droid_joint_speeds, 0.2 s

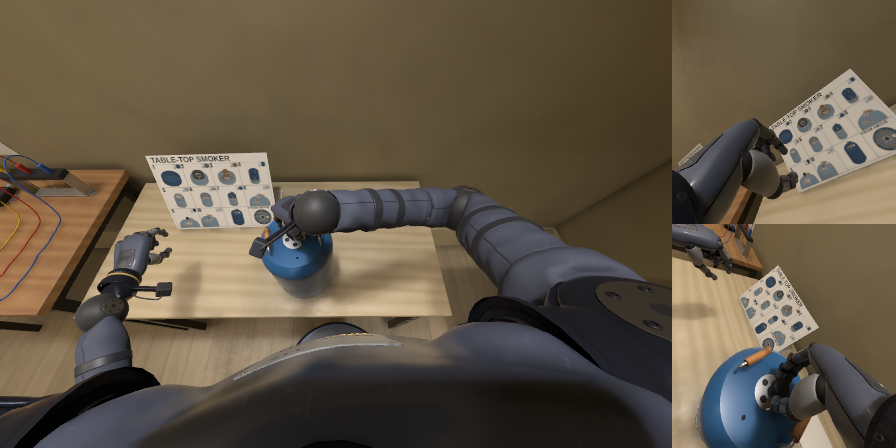R joints 52 19 -77 124 26 -91 61, 392 52 333, 0 1 -100, 87 49 1, 22, tips 13 26 125, 24 63 126, 6 64 125, -10 41 57, -22 41 51. L joints -24 19 25 114 54 -29 -29, 458 407 261, 58 0 -82, -82 0 -58, 17, tips 16 -25 124, 15 -69 125, 7 -44 74, -10 -40 65, -21 -40 59. Torso joints 889. Base. Head -10 60. Camera 116 -11 823, 49 -9 -87, -17 -98 0

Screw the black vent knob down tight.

[0.00, 0.00, 0.00, 0.00, 0.00, 0.00, 0.00, 0.73, 0.002, -0.026, 0.002, 0.001, 0.020, 0.000, 0.000, 0.021, 0.001, 0.000, 0.000, 0.000, 0.000, 0.000, 0.000, -0.01, 0.00, 0.00, 0.00, 0.01, 0.00, 0.00, 0.83, 0.000, 0.000, 0.000, 0.000, 0.000, 0.000, 0.000, 0.000, 0.000, 0.000, 0.000, 0.000, 0.000, 0.000, 0.000, 0.000, 0.000, 0.000, 0.00, 0.00, 0.00]
